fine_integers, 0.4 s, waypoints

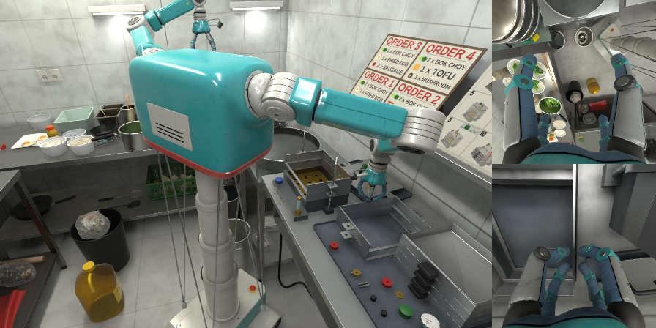R 365 -463 104, 0 0 -100, 99 15 0, 23, tips 0 -18 123, 18 0 123, 0 19 123, -18 0 123. L 396 416 536, 0 0 -100, 0 -100 0, 126, tips 0 73 123, 73 0 123, 0 -73 123, -73 0 123. Base. Camera -541 -649 746, 65 56 -52, 65 -76 -2
36489,-46295,10402,20538,23771,40,2306,0,-1779,12334,1796,0,12343,0,1868,12286,-1830,0,12326,39637,41559,53617,-31413,3,-24,12610,0,7272,12312,7279,0,12309,0,-7279,12309,-7279,0,12309,0,0,0

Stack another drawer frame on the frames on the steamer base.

36416,-46230,6756,20510,23736,-73,2327,0,-1795,12278,1786,0,12346,0,1863,12281,-1847,0,12275,39640,41561,53614,-31413,5,-21,12610,0,7273,12311,7281,0,12308,0,-7279,12309,-7279,0,12308,0,-4,5
